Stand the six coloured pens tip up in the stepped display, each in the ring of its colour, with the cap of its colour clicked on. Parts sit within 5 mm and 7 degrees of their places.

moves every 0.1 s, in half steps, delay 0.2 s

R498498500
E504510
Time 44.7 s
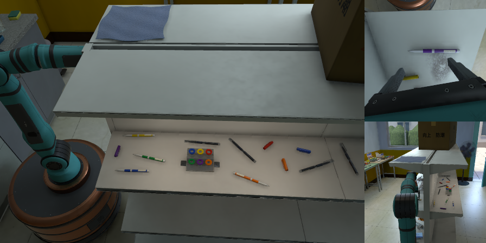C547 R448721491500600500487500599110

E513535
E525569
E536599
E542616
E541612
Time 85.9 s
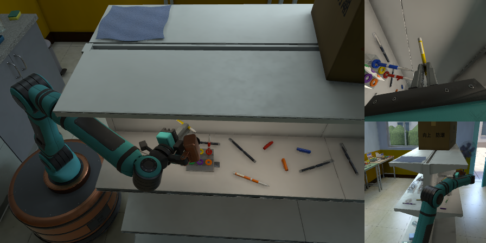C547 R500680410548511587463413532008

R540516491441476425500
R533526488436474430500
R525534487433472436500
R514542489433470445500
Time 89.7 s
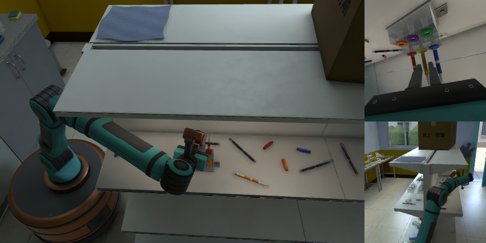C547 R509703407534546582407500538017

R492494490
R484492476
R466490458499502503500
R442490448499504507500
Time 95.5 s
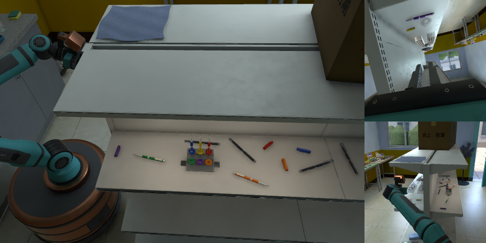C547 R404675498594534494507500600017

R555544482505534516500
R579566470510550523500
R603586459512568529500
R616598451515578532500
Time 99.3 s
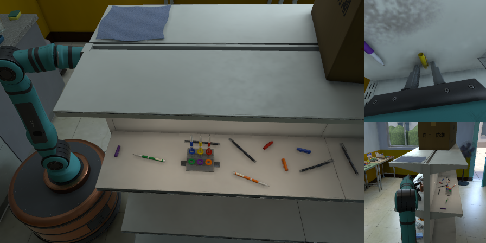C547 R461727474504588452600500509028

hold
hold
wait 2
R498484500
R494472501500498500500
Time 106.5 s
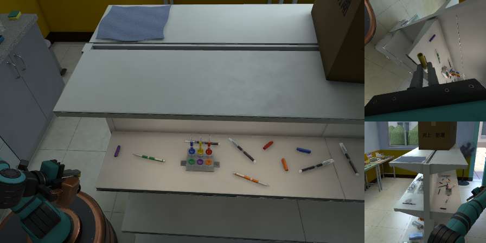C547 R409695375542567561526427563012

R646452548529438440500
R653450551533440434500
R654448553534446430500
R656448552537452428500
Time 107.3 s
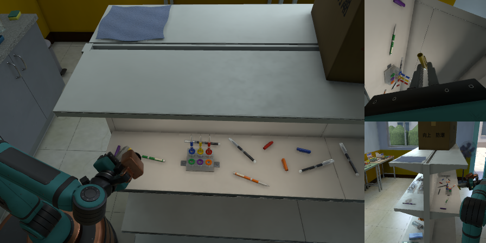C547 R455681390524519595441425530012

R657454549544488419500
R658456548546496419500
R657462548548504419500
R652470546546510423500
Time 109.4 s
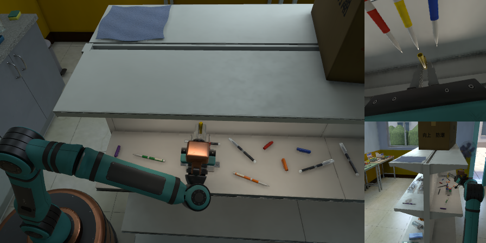C547 R509674407511452587401499512012

R495528507
R496538502
R496546502
R496548501
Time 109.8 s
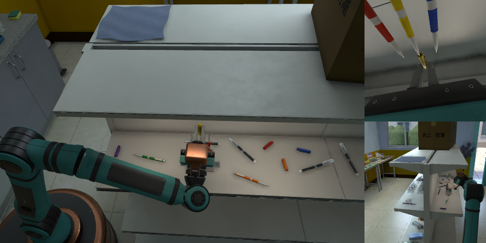C547 R509678407511451587401499513012

R496542501
R496532501498498500500
R496526499496498501500
R498522498
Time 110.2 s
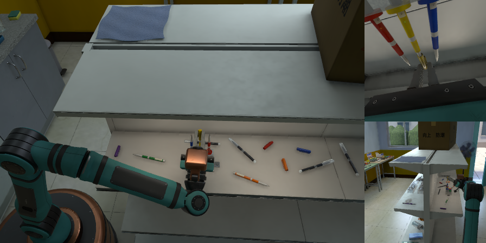C547 R509686407511451587401499513012

R498518496496500500500
R498516498496500500500
hold
R500510500
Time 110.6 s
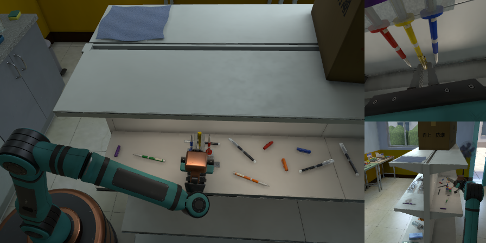C547 R508687407511452587401500512012

R500502502496500502500
R500494504498500502500
R499488504
R497486504500500500500
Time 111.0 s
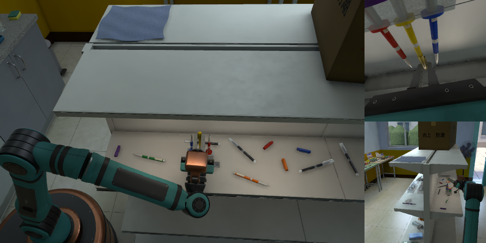C547 R509687407511452587401500512012

hold
hold
hold
hold
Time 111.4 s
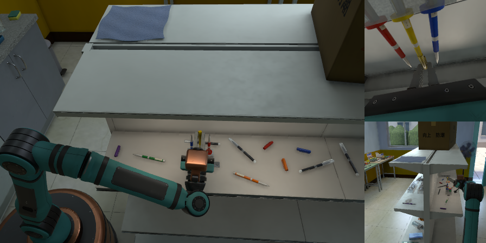C547 R509686407511452587401500512012

R498500500
R498504498500500500510
R498504498500500500509
hold
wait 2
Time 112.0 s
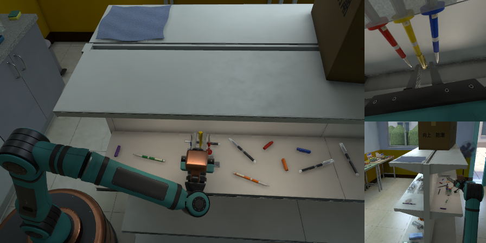C547 R509687407511452587401500512021

hold
R497496490
R493494479498500500500
R480496468488500498500
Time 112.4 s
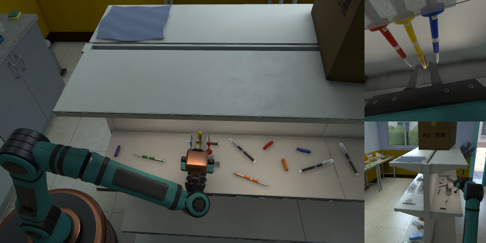C547 R509687407511452587401500512021

R466500466473502495503
R445514479453504492500
R429530495434506488500
R419548513419504484500
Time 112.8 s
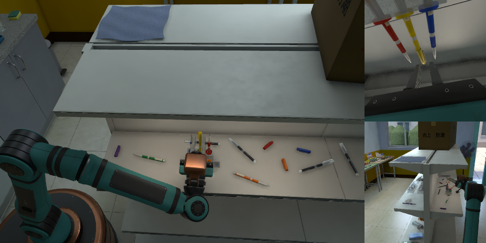C547 R506687402511459590401502513024

R412558522412504480500
R411566526410500476500
R411570527408498471500
R413570528408494468500
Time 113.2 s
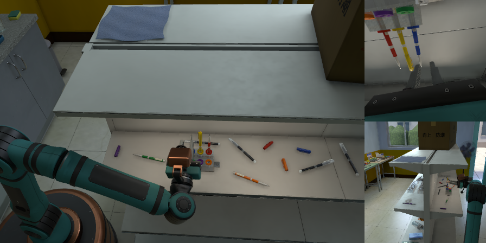C547 R494694404512498599402515512024

R416568525411490463500
R419564522412486462500
R422560519414482459500
R425556517417476460500
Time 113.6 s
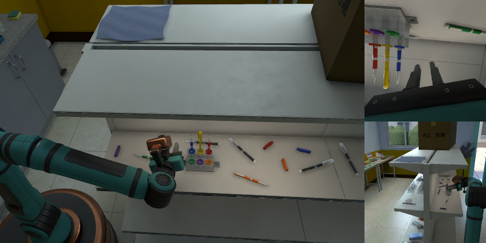C547 R480706408513542590406535497024

R427552513417470459500
R432546510419464460500
R438540508423460460500
R442528505425456463500
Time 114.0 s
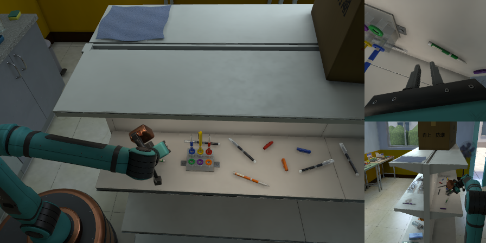C547 R469715411516575564418547466024

R448520502426450467500
R455514501425446474500
R465508501427444481500
R474502499431448492500
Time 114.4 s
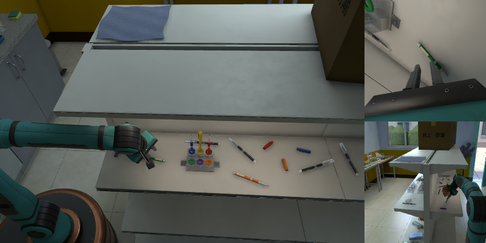C547 R460720412521592534441539430024

R482496497439454499500
R489492496453466503500
R495492498467478504500
R497494497482488502500
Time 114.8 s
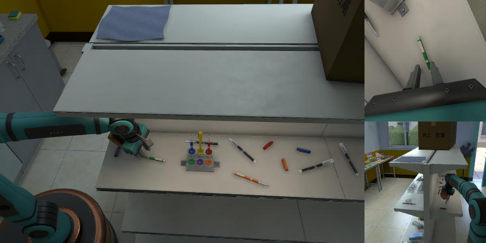C547 R456721412521598504466511407024

R498496499
R498496499496498501500
hold
hold
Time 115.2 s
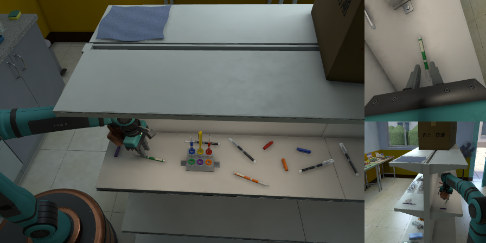C547 R456720412519598495473500404024

hold
R500508500
R500518500
R500532500
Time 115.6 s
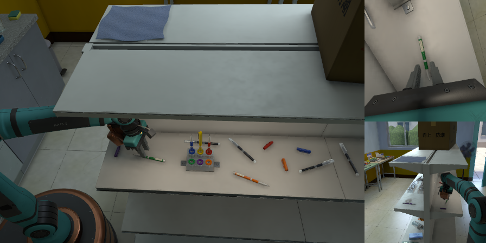C547 R456720412519598494473500404024

R499540498
R499538498
R499528498
hold
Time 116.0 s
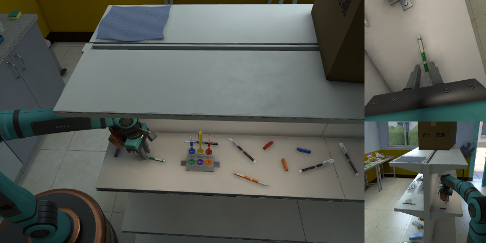C547 R456726412519598494473500404024

hold
hold
R498498501500500500484
hold
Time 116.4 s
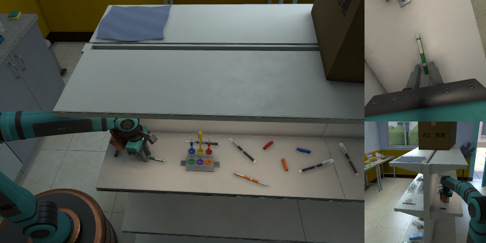C547 R456728412519598494473500404024

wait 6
R498498499
hold
hold
R498486499500500500497
R499476498504502499500
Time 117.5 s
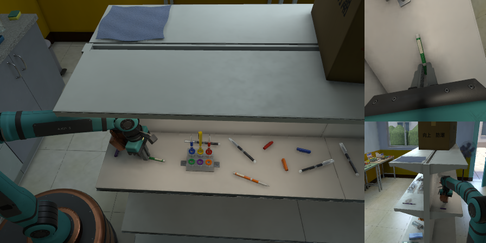C547 R456728412519598494473500404009

R503468497515508494500
R509468495528518490500
R519468494547532488500
R527468493560544489500
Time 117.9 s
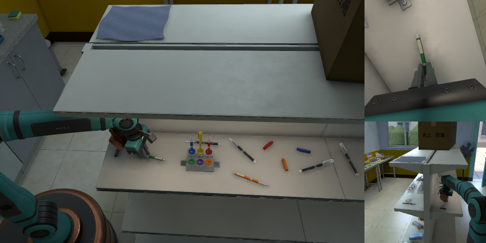C547 R457725411521598499470506405008

R535468491569552496500
R540468491572556501500
R545466491575556507500
R549462491574556513500
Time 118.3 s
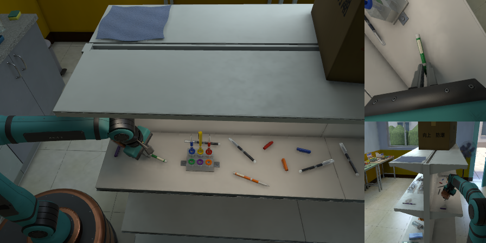C547 R462720410527593526448537423008

R553458489575554520500
R556454486575550528500
R560448484575544536500
R563444483576538541500
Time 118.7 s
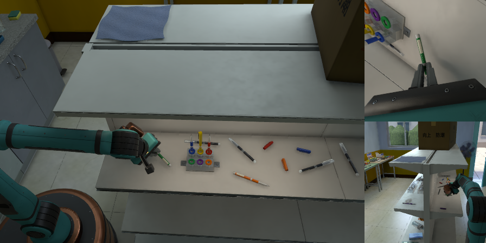C547 R470714409531579553425554462008

R569438479575532545500
R572432477575526549500
R581430474575518552500
R586432473575510553500
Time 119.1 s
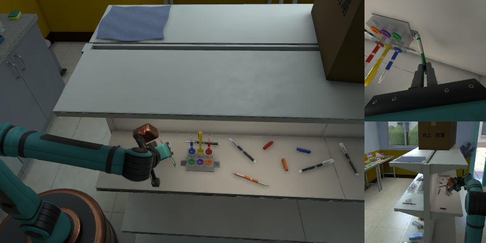C547 R481705406527560576409542499008

R589448475571502550500
R582466475563496545500
R564486483549494534500
R545498489534494523500
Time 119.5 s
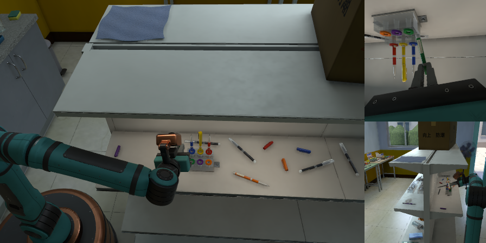C547 R495696401518533593402513514008

R522502499
R508502503509498505500
hold
hold
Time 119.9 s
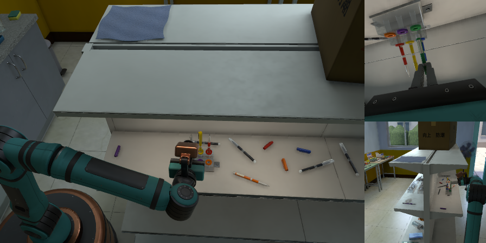C547 R501696400513520597401500513008

hold
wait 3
R497498504
hold
hold
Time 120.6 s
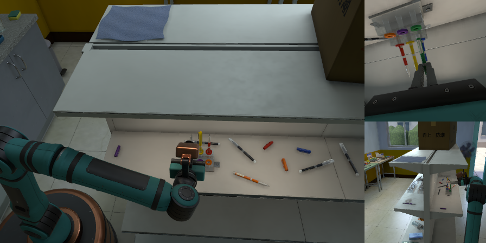C547 R501697400513520597401500513008

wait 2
R498506502
R500514502
R500518502500498500500
R498520502
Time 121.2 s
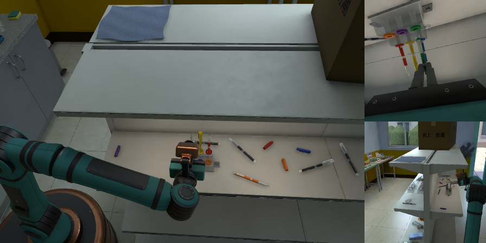C547 R501697400513520597401500513008

R498530502
R496542502
R498546502
R498544500
